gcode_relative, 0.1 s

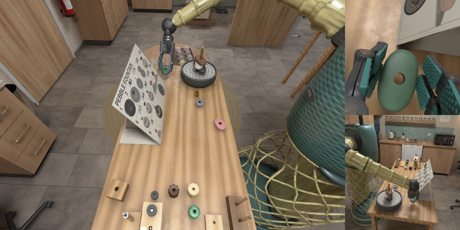R 809 -273 887, -9 54 -84, 99 16 0, 52. Base. Camera 504 504 1458, 20 -60 -78, -95 -33 1

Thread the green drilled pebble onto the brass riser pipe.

G91 G1 X-14.0 Y-5.9 Z20.5 A-0.2 B0.1 C-1.0 S42.7
